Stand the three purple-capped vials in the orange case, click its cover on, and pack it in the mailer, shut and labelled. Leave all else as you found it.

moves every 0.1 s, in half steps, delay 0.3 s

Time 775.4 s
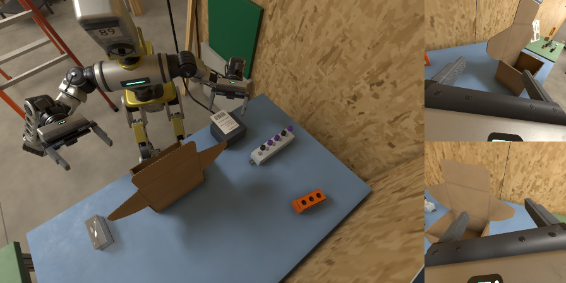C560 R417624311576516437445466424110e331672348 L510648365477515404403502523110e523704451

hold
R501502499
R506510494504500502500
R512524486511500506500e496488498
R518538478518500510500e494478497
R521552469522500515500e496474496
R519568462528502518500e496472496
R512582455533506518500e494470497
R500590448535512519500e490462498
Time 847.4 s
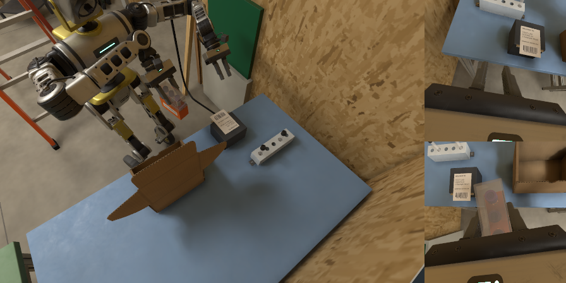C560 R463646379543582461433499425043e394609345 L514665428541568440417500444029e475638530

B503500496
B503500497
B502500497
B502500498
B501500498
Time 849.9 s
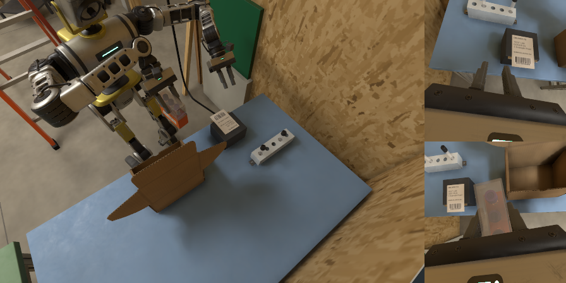C560 R464646369540582458429499430043e392609340 L517665414537568437414500449029e485638519

B505499492
B505500492
B505501492
B505500493
B505500493
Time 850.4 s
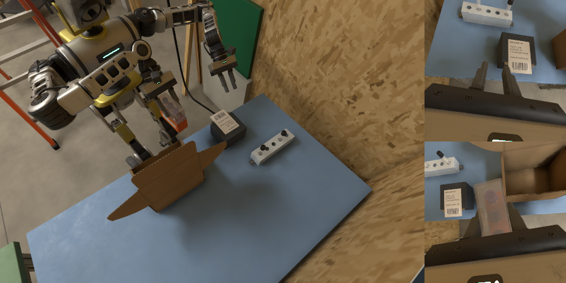C560 R464646364539582457427499432043e391609337 L518665408536568436412500452029e489638514

B506500493
B506500492
B505500493
B504500493
B504500493
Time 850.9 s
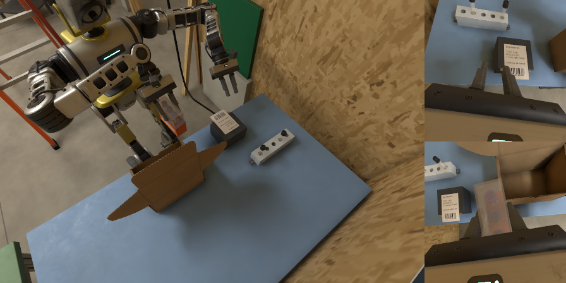C560 R463646360538582456425499434043e390609335 L520664402534568435411500454029e493638509

B505500494
B505500494
B504500495
B503500495
B503500495
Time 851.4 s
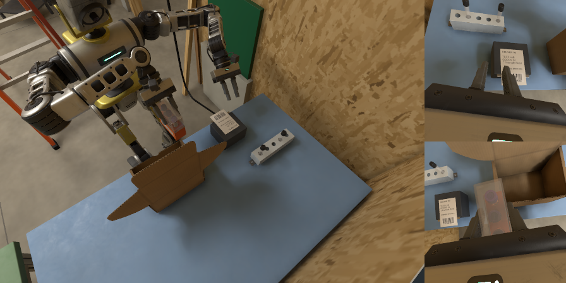C560 R463646356537582455423499436043e389609333 L520664397532568434410500457029e497638504

B503500495
B503500496
B503500497
B502500498
B501500498
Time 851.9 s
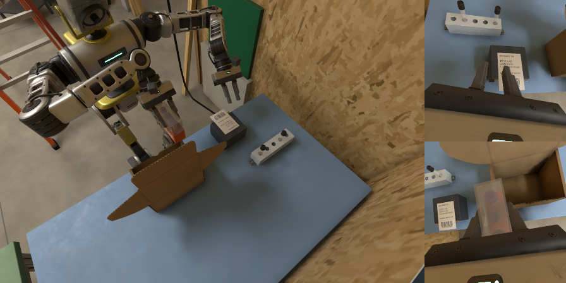C560 R463646353536582454422499438043e389609331 L521665393531568434409500458029e499638500

hold
B501500499
hold
hold
B500500499
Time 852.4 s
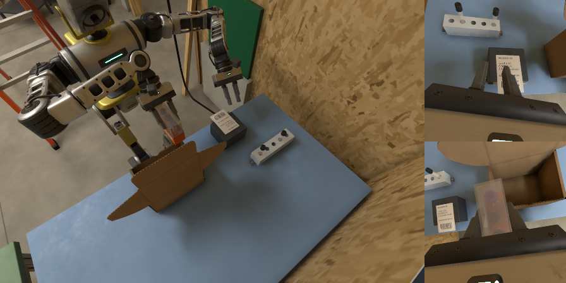C560 R463646352535582454421499438043e388609331 L521664391530568433409500459029e500638499

B501500498
hold
B502500498
B503500497
B503500496
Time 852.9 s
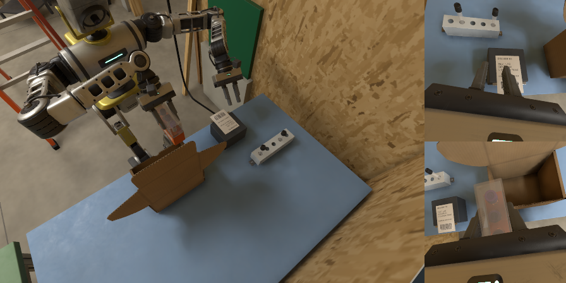C560 R463646351535582454421499439043e388609330 L521664390530568433409500459029e501638498

B503500495
B503500495
B504500495
B504500494
B505500493
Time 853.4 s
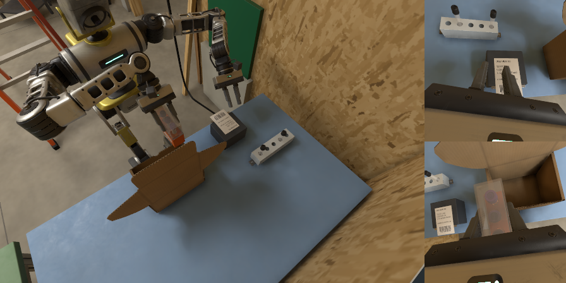C560 R462646349535582454420499440043e388609329 L521665387529568433408500461029e502638495

B505500493
B505500494
B505500493
B505500493
B505500493
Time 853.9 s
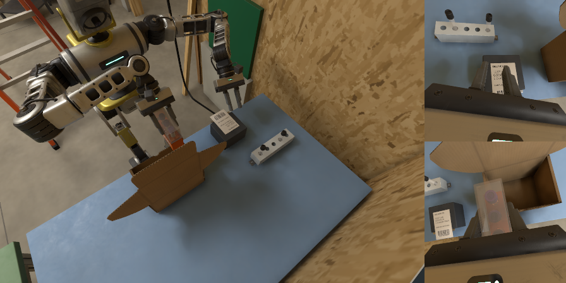C560 R462646346533582453419499442043e387609328 L522664382527568432407500463029e505638491

B505500493
B505500492
B505500492
B506500492
B506500493
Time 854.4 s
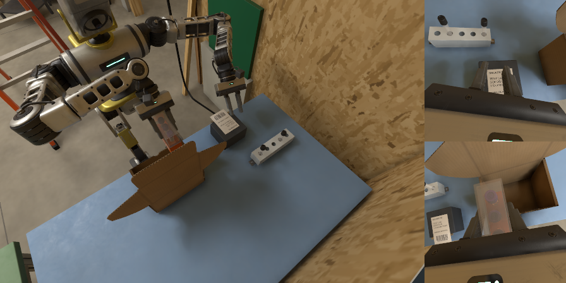C560 R461646342532582452417499444043e386609325 L522665377526568432406500465029e509638486

B505500493
B504499493
B505499493
B505500494
B504501494
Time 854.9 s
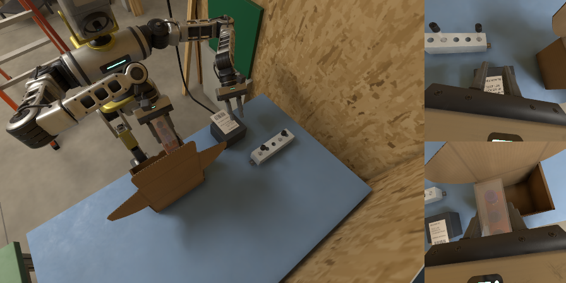C560 R461646337531582451416499446043e384609323 L522665370524568431405500468029e512638480

B504500495
B504500495
B503500496
B502500496
B502500497
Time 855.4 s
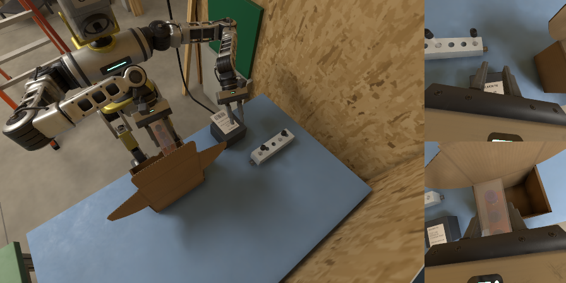C560 R460646334530582450415499448043e383609322 L522664366522568430405500470029e514638475

B502500497
B502500497
hold
hold
hold
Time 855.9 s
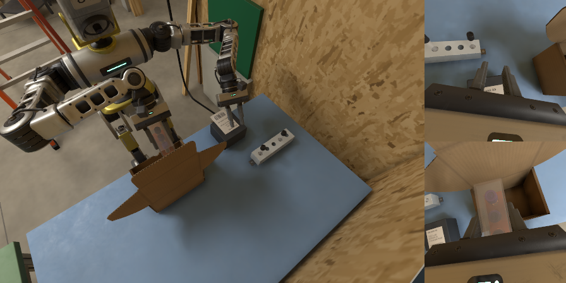C560 R459646332529582450414499449043e383609321 L522665363521568430404500472029e516638472

hold
R500500497
R500504483500496500500
R502510465500494500500
R503514445500490500500
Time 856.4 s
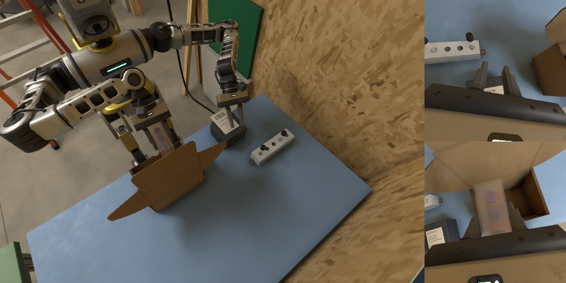C560 R459646331529582450414499450043e382609320 L522665362521568430404500472029e516638472

R504516438500488500500
R503512445501490499500
R502510462501494499500
R501504480500496500500
hold
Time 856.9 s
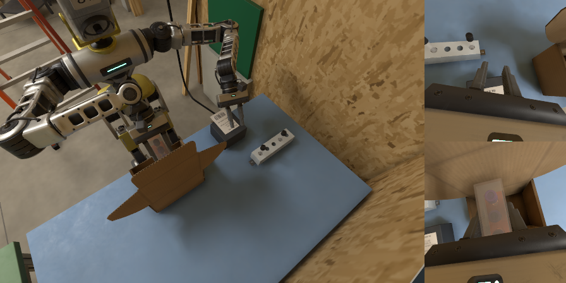C560 R460649320532582452417499444043e377612317 L522665362521568430404500472029e516638472

hold
hold
hold
R500524500
R500552500
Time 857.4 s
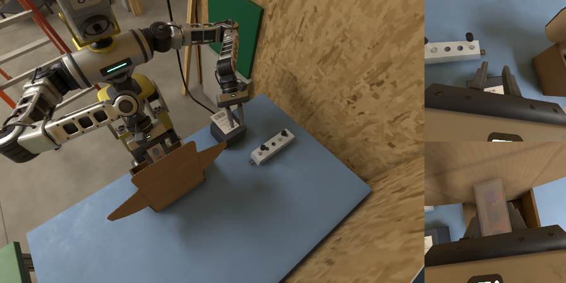C560 R460650315534582454419500441043e374614316 L522665362521568430404500472029e516638472

R500572500
R500578500
R500584500
R500582500
R501570501e506526500
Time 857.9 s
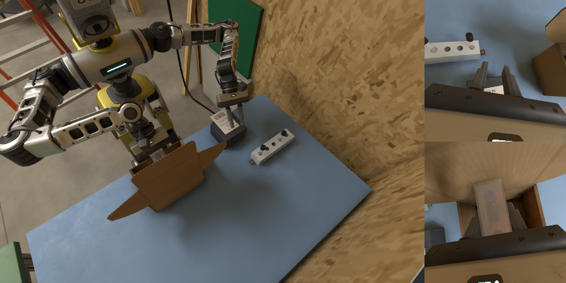C560 R460660315534582454419500441043e374619315 L522665362521568430404500472029e516638472

R500554503e503518500
R499538501e503520500
R500528500
R499516499
hold
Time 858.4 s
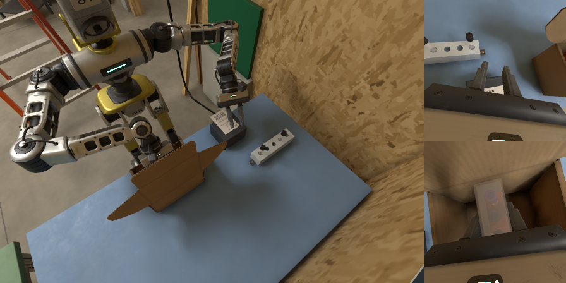C560 R460680315534582454419500441043e375628314 L522665362521568430404500472029e516639472

hold
hold
R500500500500500500500
hold
hold
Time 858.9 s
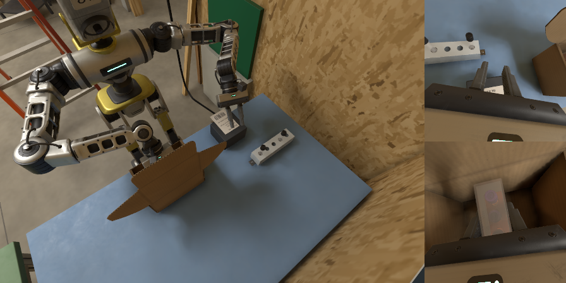C560 R460684315534581453419500441043e375631314 L522665362521568430404500472029e516638472

hold
hold
hold
hold
hold
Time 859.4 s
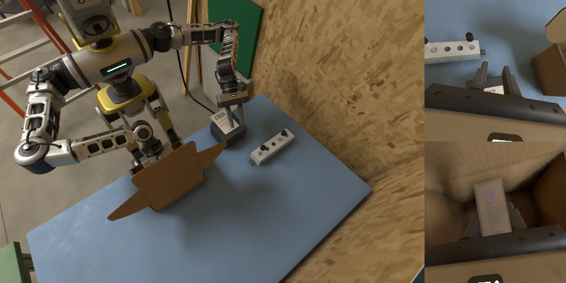C560 R460684315534581453419500441043e375631314 L522665362521568430404500472029e516638472

R500500500500500500522
hold
hold
hold
R500494500 L499498499501502499500
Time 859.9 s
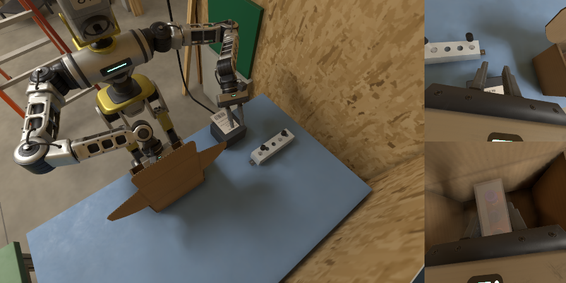C560 R460684315534581453419500441048e375631314 L522664362521568430404500472029e516638472

R500472500501500501500 L499486493506508497500
R497446500 L499474484511516497503
R492420497500496500500 L498466480516526496500
R483408494500492503497 L496462479518532496500
R465410489501482504500 L496462479520532495500
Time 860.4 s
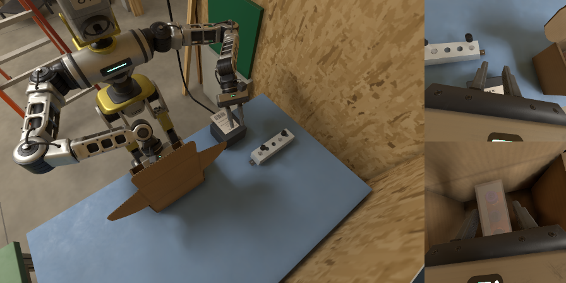C560 R460681315534582454419500441065e375629314 L522663361520569431403502474029e516638470

R450420482501474507500 L498466477520532495500
R443432477501470507500 L495468477518534496500
R443442477501468507497 L495472477517534495504
R444448479501466507500 L494476476517534495500
R445450475501464507500 L489478474516534496503
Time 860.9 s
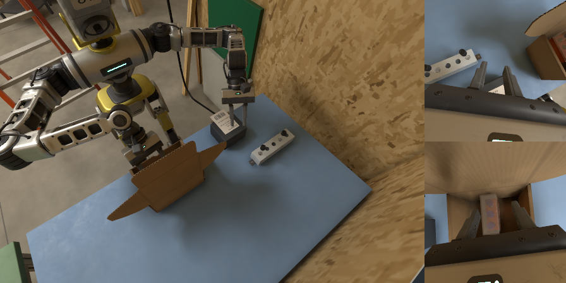C560 R453659313537583459428498431062e364619313 L521654356505580440400508503032e519636456

R450454473500464508500 L488478473516534496500
R453458473501466510495e455490507 L485482473516534496500
R457464472501464510500e463492508 L482484470514534498500
R461470471501464507500 L478486468514534498500
R465474469501464507500 L475486465513536496503
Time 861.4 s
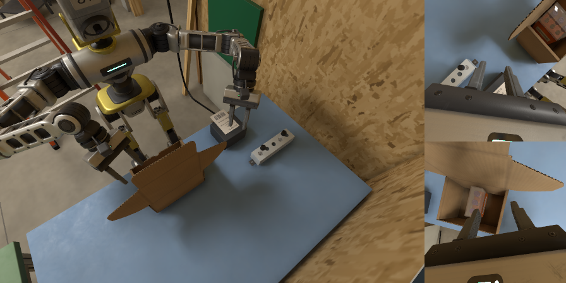C560 R438644306543586472454494412059e345617313 L519647349490589455407508536036e518630438

R468480469501464510496 L473486463513536496500
R475484468501464510500 L470488462513536496500
R481488468500464508500 L470490462511534495500
R485494467500464508500 L475494468509526495500
R489498469500466508495 L481496477506518497500
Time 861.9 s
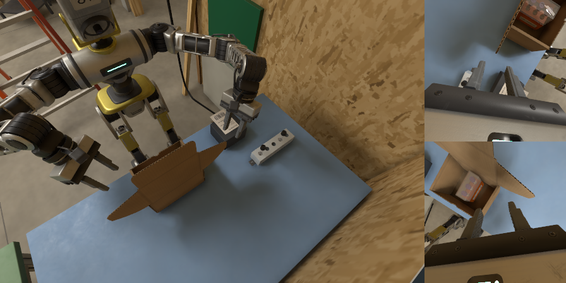C560 R427636298542590488486493401050e339616315 L513643340480594472425504566039e511623419

R495502466500466508500 L490498490503510500500
R499506465501464510500
R507512463501464510500
R512516464500464508496
R517522462500466508500
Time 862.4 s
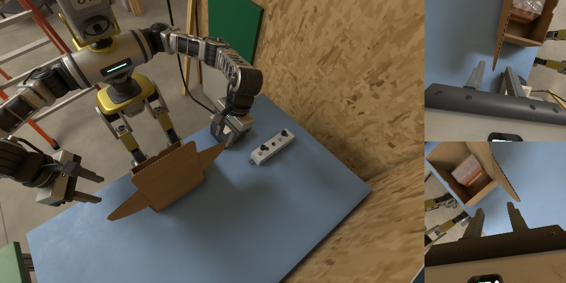C560 R423634289537593502520494402045e344615314 L507641333477596484441500581039e502617406

R519524462500468508500
R519520471500474506500
R516516479500480506500
R507508487
hold
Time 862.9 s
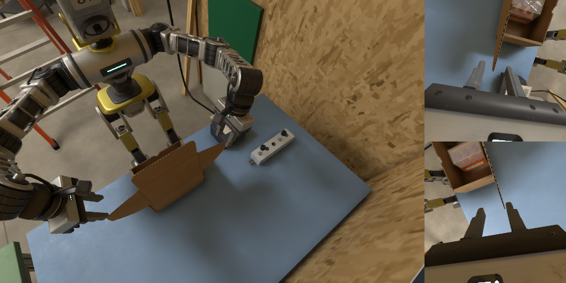C560 R427639279526596514551499414041e361614314 L507641333477596484441500581039e502617406

hold
hold
R504514504 L497516497
R508530506 L494532494
R510542507 L493540493
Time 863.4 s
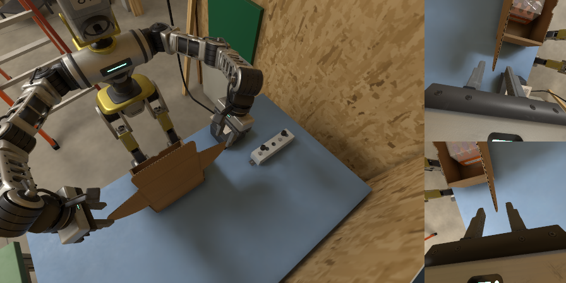C560 R429641276522596517559500419041e368613315 L507641333477596484441500581039e502617406

R511544509 L492542494
R508538509 L490538496
R507530507 L493530496
R504516504 L497516497
hold
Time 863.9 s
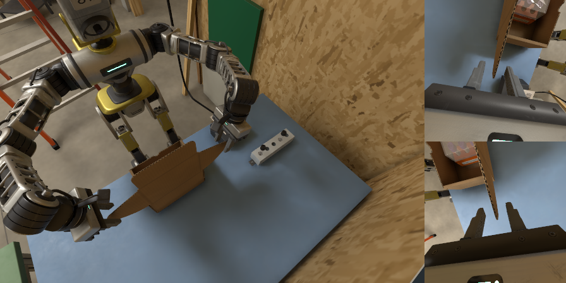C560 R431649278522596516558500419041e366618313 L505649332478596484441500581039e504622407

hold
R500500500500500500460 L500500500500500500461
R499500499500500500460 L500500500
R500500500500500500460
R500500500500500500488
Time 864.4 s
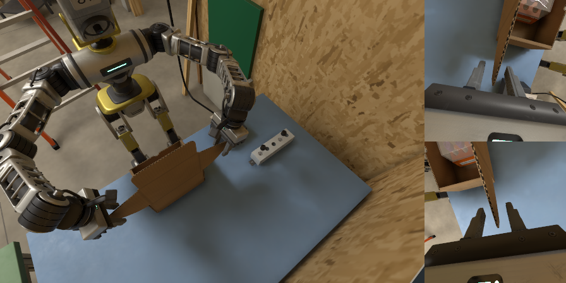C560 R432653279522596516558500419041e365620313 L504653331477596484441500581039e504624407

hold
hold
hold
hold
R497500506500510500500 L494500506500490500500
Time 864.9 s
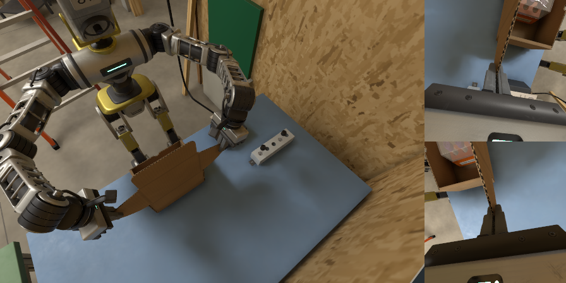C560 R432653279522596516558500419002e365620313 L504653331477596484441500581002e504624407

R493498513500520500500 L490500510500480500500
R491498520500528500500 L484500515500472500500
R491500522500534500500 L481498518500466500500
R491500525500536500500 L478498518500464500500
R492498527500538500500 L478500515500462500500
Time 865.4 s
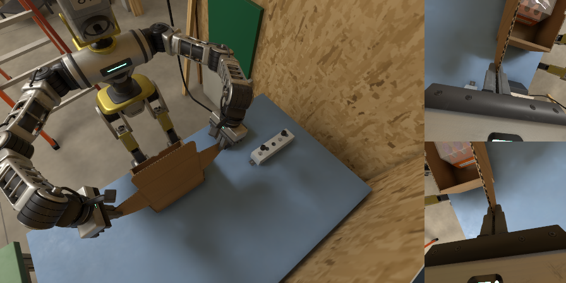C560 R431653280523596514552500415002e362621313 L503653332479596482435500576002e506625409

R495500527501538501500e465494503 L476500512501462501500
R495500527501538501500 L476500512501462501500
R496498528500536500500 L474498511500464500500
R499498528500536500500 L473500509500464500500
R502500528500536500500 L473500506500462500500
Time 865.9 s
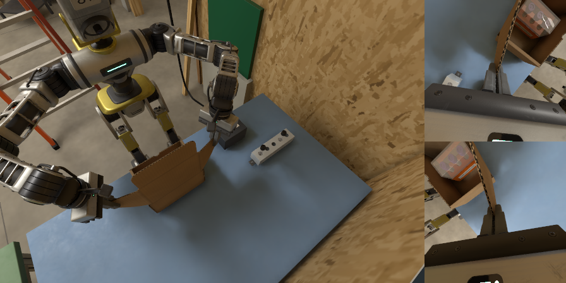C560 R428653287527596505520500402002e351621312 L498653337486596476413500550002e511628417

R504500527500538500500 L474500505500464500500
R505500526500536500500 L473500504500464500500
R506500527499536499500 L472500502500464500500
R509500527499536499500 L472502502499464499500
R509502527499536496500 L470502501496464498500
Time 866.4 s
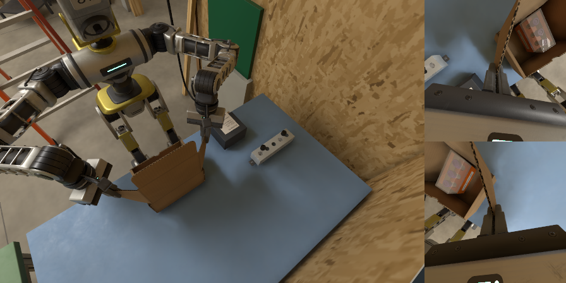C560 R428653294527596495485499401002e345620313 L491653339496596472401501517002e512628419

R509504527497536494500 L472504499496464498500
R509504527496536496500 L470504498494464497500
R512506527496536493500 L472506496492464497500
R513508526495536491500 L472508496492464497500
R512508524493534490500 L473510495489466497500
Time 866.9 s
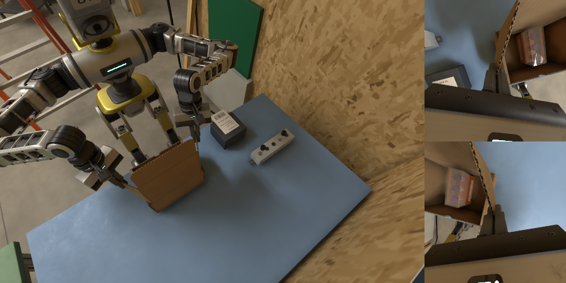C560 R430654301526595484451498413002e346619313 L484654340507595470402502481002e511627416

R512512524492534488500 L473512495487466495500
R511514523489530486500e508496500 L475514497483468494500
R509520521485526481500e506500500 L477520499478474491500
R502526520481518480500 L482526504475484488500
R495530515475510480500 L486530508474492484500
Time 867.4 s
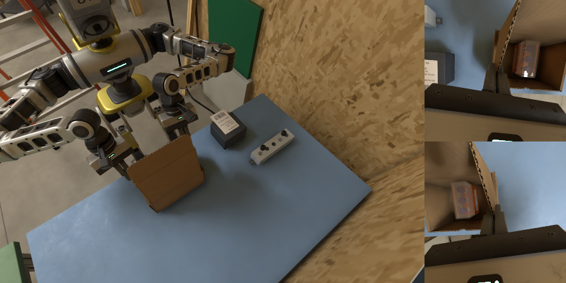C560 R433656308526591469425499434002e349618313 L476656339522591465414501449002e508626411

R491534511474500481500 L493532513474500478500
R489532505471492484500 L498532513475506477500
R489526503476490489500 L501526510482508481500
R491518503485492493500 L501518507489508486500
R496510501493496496500 L501508504495504491500
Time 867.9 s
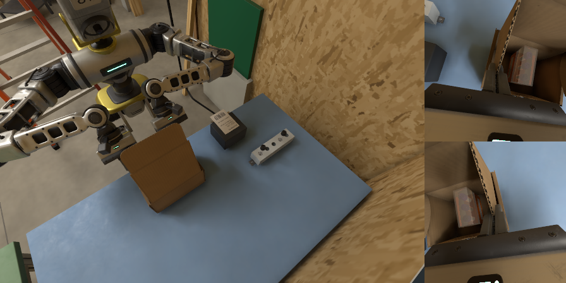C560 R434663312537576447417502445002e347621312 L472663340539576448421498439002e508631411

hold
hold
R500502500500500500500
hold
R500500500 L500500500
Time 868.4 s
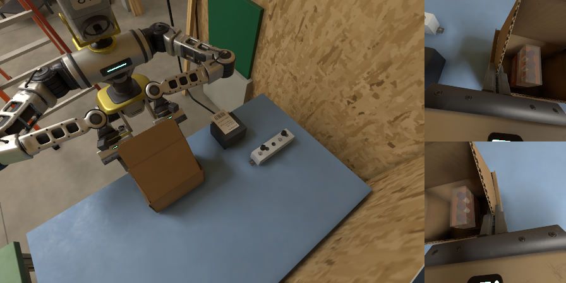C560 R432667313545566439420499440002e344625312 L472667342544566439418501443002e509634414

hold
hold
hold
hold
hold
